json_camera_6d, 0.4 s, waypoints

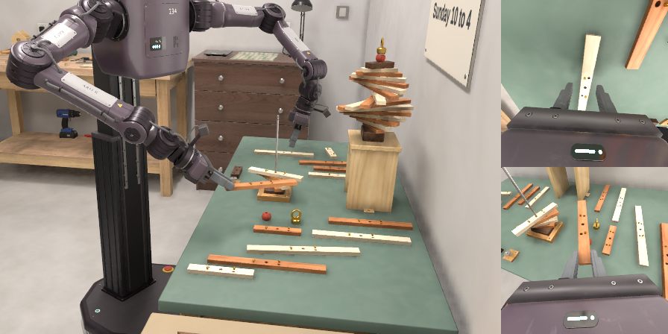R -60 43 1363, 76 49 41, 27 34 -90, 23. L 159 -95 1933, -28 89 36, -11 34 -93, 44. Base. Camera 627, 2 -94 -34
{"right": {"position": [-0.060, 0.043, 1.363], "rotation": [0.585, -0.801, -0.127, 0.269, 0.340, -0.901], "gripper": 0.023}, "left": {"position": [0.159, -0.095, 1.933], "rotation": [0.953, 0.301, 0.001, -0.108, 0.342, -0.933], "gripper": 0.044}, "base": [0.000, 0.000, 0.000]}

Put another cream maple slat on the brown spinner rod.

{"right": {"position": [-0.061, 0.043, 1.362], "rotation": [0.585, -0.801, -0.127, 0.269, 0.340, -0.901], "gripper": 0.000}, "left": {"position": [0.158, -0.095, 1.932], "rotation": [0.954, 0.300, 0.000, -0.107, 0.343, -0.933], "gripper": 0.044}, "base": [-0.001, 0.004, -0.016]}
